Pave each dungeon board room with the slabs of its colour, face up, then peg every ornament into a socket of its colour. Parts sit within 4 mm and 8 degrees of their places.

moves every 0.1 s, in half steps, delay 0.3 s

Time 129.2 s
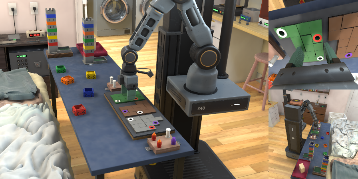C525 R499666593500600500537500407062e551548599

R478498629500422500500
R478502631502420502500
R480508619502426502500
R481512601502438500500
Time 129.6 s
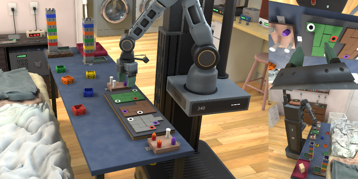C525 R496659613500600499572499431054e553547607

R486512570502456500500
R493508542502472500500
R497504518
R498502506
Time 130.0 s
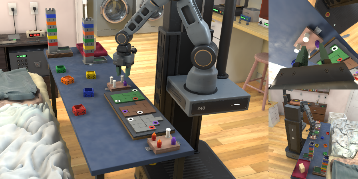C525 R492660636500600499596500474035e548551616

hold
hold
hold
R500512500
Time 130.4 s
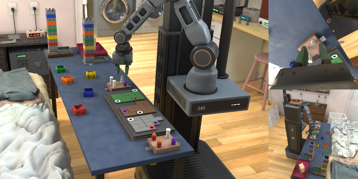C525 R491661640500600500598500482035e547552617

R500526500
R500534502
R500534500500498500465
R500530500
R500524500
